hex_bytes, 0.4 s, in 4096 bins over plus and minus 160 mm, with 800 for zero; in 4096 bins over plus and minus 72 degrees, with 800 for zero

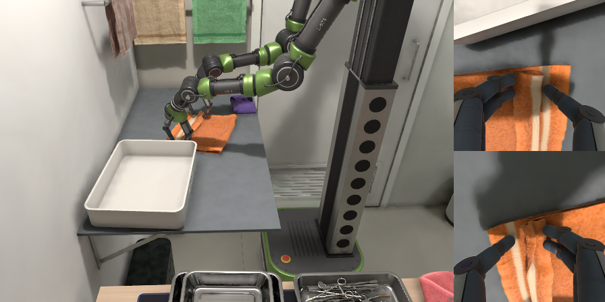R -129 748 1429, 0 100 0, 95 0 -31, 39, tips 0 -29 146, 12 27 146, -12 27 147. L -195 748 1201, 0 100 0, -92 0 40, 38, tips 0 29 146, 12 -27 146, -12 -27 147. Base. Camera 781, 0 56 83, 100 1 0

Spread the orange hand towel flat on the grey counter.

7CF5D77AA7FC80081D9A18007AC8008008528018008557FF85DA267A17FD80280F9AC80084A7FF8007AE8038007B3801800800800
